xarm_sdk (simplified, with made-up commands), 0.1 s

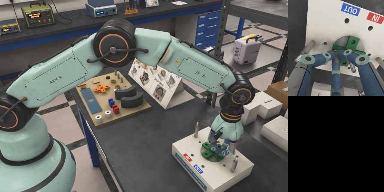R 421 -477 104, 0 0 -100, 51 86 0, 5, tips 0 -10 146, 9 5 146, -10 5 146. Base. Camera -112 -650 691, 58 58 -58, 70 -72 -3
arm.set_servo_cartesian([420.9, -476.7, 103.8, -180.0, -0.1, 149.6])
arm.set_gripper_position(32)
arm.move_thumb(0.0, -10.5, 145.9)
arm.move_index(9.2, 5.5, 146.3)
arm.move_middle(-9.6, 5.3, 146.1)
base.move(0.0, 0.0, 0.0)

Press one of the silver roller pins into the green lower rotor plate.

arm.set_servo_cartesian([420.0, -476.5, 97.8, -180.7, 0.1, 149.6])
arm.set_gripper_position(128)
arm.move_thumb(0.0, 11.5, 132.0)
arm.move_index(-18.9, -13.5, 121.3)
arm.move_middle(20.4, -9.7, 122.1)
base.move(-0.2, -0.1, 0.0)
